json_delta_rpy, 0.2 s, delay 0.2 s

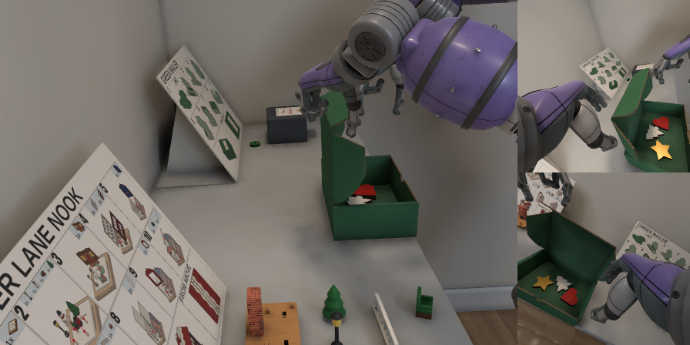R 469 -149 956, 6 11 -99, 100 -1 6, 60, tips 15 9 124, 24 85 126, 7 85 125, -10 40 66. L 599 83 1014, -7 -32 -95, -66 72 -20, 62, tips 15 -8 124, 24 -85 125, 7 -85 125, -10 -40 67. Base. Camera 707 864 1273, 2 -92 -40, -100 1 -7

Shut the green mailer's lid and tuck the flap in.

{"right": {"position": {"x": 20.6, "y": -10.7, "z": 17.9}, "rotation": {"roll": 2.0, "pitch": -1.5, "yaw": 8.0}}}
